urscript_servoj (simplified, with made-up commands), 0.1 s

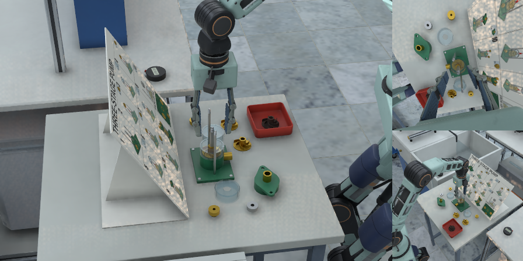R joints -9 32 18 90 -11 60 -72, 523 199 121, 0 0 -100, 98 22 0, 57. Torso joints 367. Base. Camera 466 1402 1059, 6 -78 -62, -100 -8 0
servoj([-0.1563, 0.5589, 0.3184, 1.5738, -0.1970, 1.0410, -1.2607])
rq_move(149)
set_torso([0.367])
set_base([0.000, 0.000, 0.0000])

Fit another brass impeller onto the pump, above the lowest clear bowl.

servoj([-0.1178, 0.4746, 0.3360, 1.5744, -0.1633, 1.1274, -1.2996])
rq_move(162)
